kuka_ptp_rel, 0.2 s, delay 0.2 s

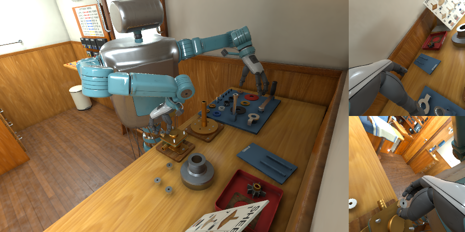R joints 107 3 -107 88 -60 105 33, 379 -52 946, 0 1 -100, -65 -76 -1, 32, tips 15 23 124, 24 70 125, 6 70 125. L joints 121 86 -98 128 75 -73 45, 444 357 1052, 0 0 -100, -100 0 0, 96, tips 15 12 123, 24 -106 124, 6 -106 125. Torso joints 278. Base. Camera 959 -231 1397, -78 33 -54, 44 89 -9

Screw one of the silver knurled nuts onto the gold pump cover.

R: PTP_REL {A1 1.98, A2 0.38, A3 -0.03, A4 9.41, A5 -10.73, A6 -1.00, A7 -14.04}
R: GRIP(31.6)
